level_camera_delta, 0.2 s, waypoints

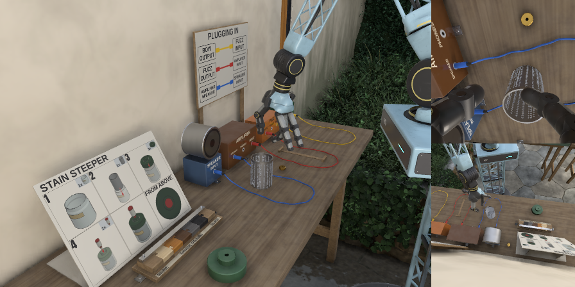R 185 507 1237, -21 97 9, 65 21 -73, 45, tips 0 -36 176, 30 125 157, 0 33 178, -30 125 157. Camera 690, -1 40 92, 100 3 0

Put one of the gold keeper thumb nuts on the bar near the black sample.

R533540527495505486501t500499501i500500500m500500500r500499501
